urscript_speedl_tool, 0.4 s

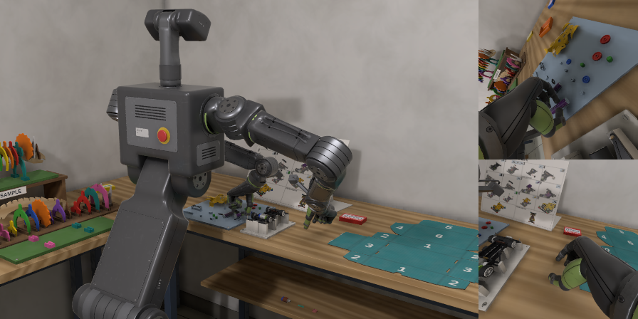R 232 617 1696, -28 86 44, 67 -15 73, 17, tips 15 24 124, 15 70 125, 7 44 74, -10 40 66, -21 39 60. L -4 651 1860, -14 98 -16, 75 0 -66, 2, tips 18 -33 107, 19 -58 108, 6 -44 65, -10 -41 57, -22 -40 53. Base. Camera 664, 0 23 97, 100 0 0

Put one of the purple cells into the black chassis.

speedl(in_tool([0.000, 0.000, 0.000, 0.00, 0.00, 0.00]), a=5) # right
rq_move(209) # right
set_thumb([0.000, 0.000, 0.000]) # right
set_index([0.000, 0.000, 0.000]) # right
set_middle([0.000, 0.000, 0.000]) # right
set_ring([0.000, 0.000, 0.000]) # right
set_little([0.000, 0.000, 0.000]) # right
speedl(in_tool([0.002, 0.036, -0.034, 0.22, 0.02, 0.86]), a=5) # left
rq_move(255) # left
set_thumb([0.000, 0.000, 0.000]) # left
set_index([0.000, 0.000, 0.000]) # left
set_middle([0.000, -0.003, -0.004]) # left
set_ring([-0.002, -0.004, -0.005]) # left
set_little([-0.001, -0.002, -0.003]) # left
set_base([0.000, 0.000, 0.000])
